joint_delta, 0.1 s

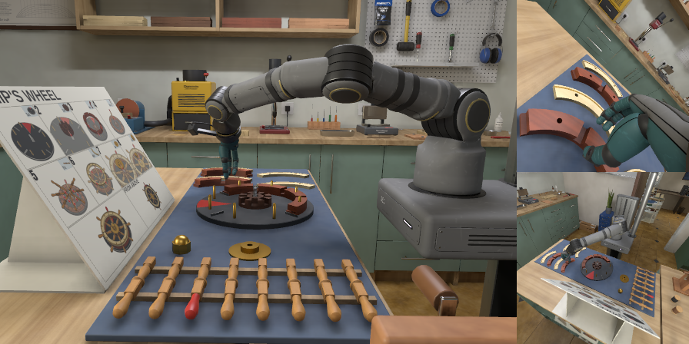R joints -25 71 -68 74 29 59 72, 543 -211 43, 0 0 -100, -16 -99 0, 35, tips 13 16 104, 18 63 106, 3 63 105. Torso joints 579. Base. Camera 450 808 268, 1 -98 -21, -100 -2 1

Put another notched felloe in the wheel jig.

R500515510504506485508501t500500500i500500500m500500500
